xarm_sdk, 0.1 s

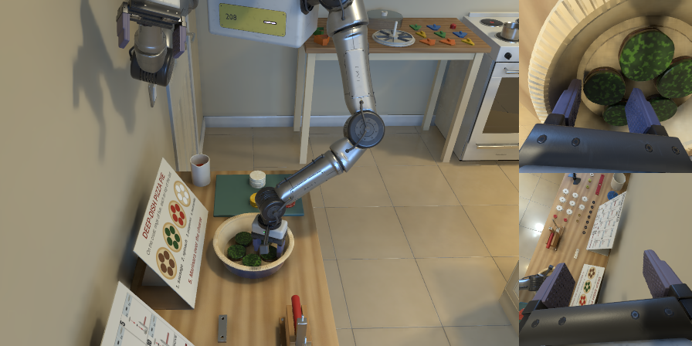R 609 22 727, 64 32 -70, 69 -63 35, 94. L 392 188 46, 0 0 -100, 4 -100 0, 61. Base. Camera 1296 525 1044, -74 -30 -60, -39 92 1
right.set_servo_cartesian([608.9, 22.0, 727.3, 153.9, -38.3, 64.7])
right.set_gripper_position(850)
left.set_servo_cartesian([392.2, 188.2, 45.8, 180.0, 0.0, 2.5])
left.set_gripper_position(554)
base.move(0.0, 0.0, 0.0)

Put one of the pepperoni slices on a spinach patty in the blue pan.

right.set_servo_cartesian([609.0, 22.0, 727.3, 153.9, -38.3, 64.7])
left.set_servo_cartesian([388.1, 180.0, 82.8, 180.0, 0.0, 3.0])
left.set_gripper_position(626)
base.move(0.0, -0.1, 0.0)
